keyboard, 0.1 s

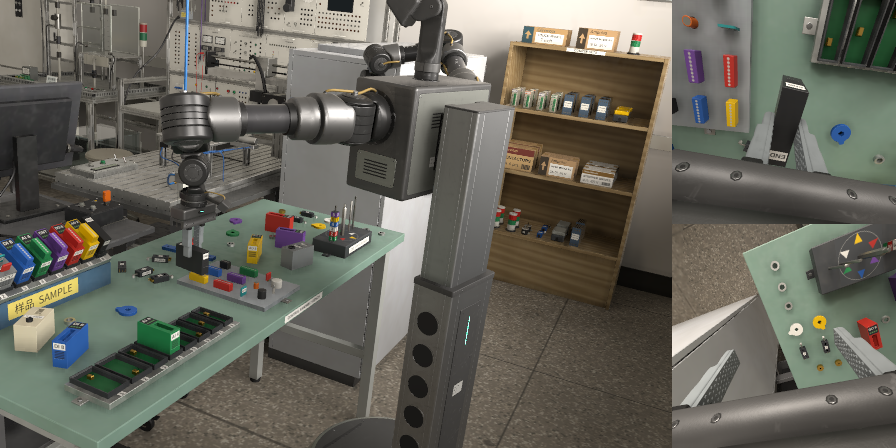R 146 448 2297, 1 100 0, -55 0 -83, 110. L -300 619 1578, 0 100 0, -55 0 -84, 23. Base. Camera 761, 3 31 95, 100 -9 0

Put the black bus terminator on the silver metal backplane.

L> x9 B -1 0 1.7
